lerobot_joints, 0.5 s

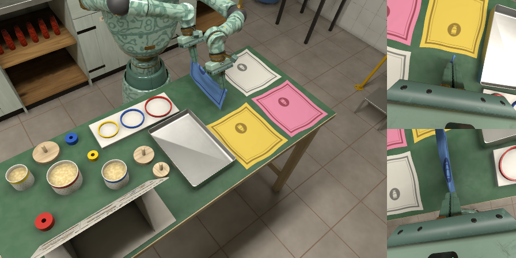R joints 124 -11 -107 93 -116 79 -111, 446 140 981, 40 10 -91, 26 -97 0, 2. L joints 91 31 -72 85 94 -110 -80, 646 190 980, 41 9 -91, 25 -97 1, 2. Torso joints 274. Base. Camera 1462 -313 1905, -55 26 -80, 36 93 5
{"right_j1.pos": 123.7, "right_j2.pos": -10.8, "right_j3.pos": -107.4, "right_j4.pos": 93.2, "right_j5.pos": -115.6, "right_j6.pos": 79.2, "right_j7.pos": -111.2, "right_grip.pos": 2, "left_j1.pos": 90.5, "left_j2.pos": 30.6, "left_j3.pos": -72.2, "left_j4.pos": 85.1, "left_j5.pos": 93.6, "left_j6.pos": -110.4, "left_j7.pos": -80.1, "left_grip.pos": 2, "t1.pos": 274.1, "forward.pos": 0.0, "left.pos": 0.0, "turn_left.pos": 0.0}

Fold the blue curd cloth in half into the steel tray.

{"right_j1.pos": 124.1, "right_j2.pos": -10.5, "right_j3.pos": -107.0, "right_j4.pos": 93.1, "right_j5.pos": -115.0, "right_j6.pos": 79.2, "right_j7.pos": -112.2, "right_grip.pos": 1, "left_j1.pos": 91.0, "left_j2.pos": 30.6, "left_j3.pos": -72.2, "left_j4.pos": 85.0, "left_j5.pos": 94.2, "left_j6.pos": -110.9, "left_j7.pos": -80.0, "left_grip.pos": 1, "t1.pos": 274.0, "forward.pos": 0.0, "left.pos": 0.0, "turn_left.pos": 0.0}
